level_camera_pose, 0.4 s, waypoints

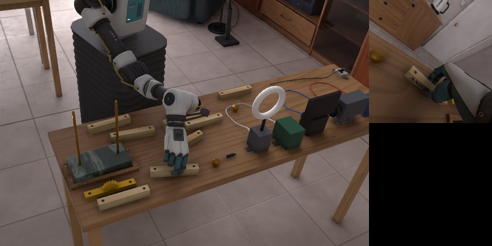R 46 944 914, -14 98 -15, 22 -12 -97, 19, tips 15 32 125, 23 67 126, 3 66 124, -10 40 66, -22 39 60. Base. Camera 968, 5 63 77, 100 -8 0
R511736479486598485522488403019t500500500i500500500m500500500r500500500l500500500 B500500500

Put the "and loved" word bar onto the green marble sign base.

R511733478486598485522488403004t498515496i500495499m500493497
